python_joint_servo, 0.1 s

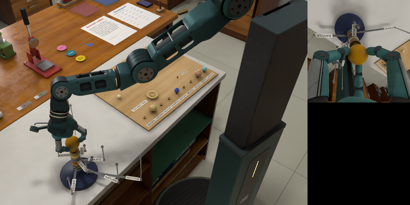R joints -68 48 42 21 -75 126, 274 509 212, 12 -23 -97, 48 -84 25, 44, tips 0 -32 152, 25 14 151, -25 15 152. Torso joints 835. Base. Camera -528 790 1167, 56 -46 -69, -62 -78 2
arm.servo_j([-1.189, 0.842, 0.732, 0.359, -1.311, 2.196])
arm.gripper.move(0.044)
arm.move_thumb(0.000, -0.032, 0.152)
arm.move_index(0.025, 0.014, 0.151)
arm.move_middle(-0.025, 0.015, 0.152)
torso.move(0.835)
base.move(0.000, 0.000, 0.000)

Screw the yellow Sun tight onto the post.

arm.servo_j([-1.195, 0.807, 0.798, 0.211, -1.206, 2.635])
arm.gripper.move(0.029)
arm.move_thumb(0.000, -0.017, 0.146)
arm.move_index(0.010, 0.004, 0.145)
arm.move_middle(-0.007, 0.003, 0.143)
